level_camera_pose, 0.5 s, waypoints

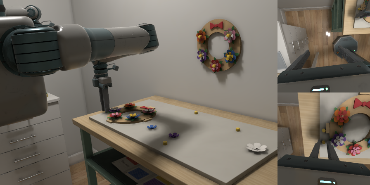R -199 367 1232, 0 100 -1, 49 0 -87, 28. L -522 127 1357, 0 100 0, 67 0 -74, 128. Base. Camera 401, -2 23 97, 100 9 0
R450592558500600499549500413028 L369532589500600500567500426128 B500500500

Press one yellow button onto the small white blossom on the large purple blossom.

R450592558500600500549500413000
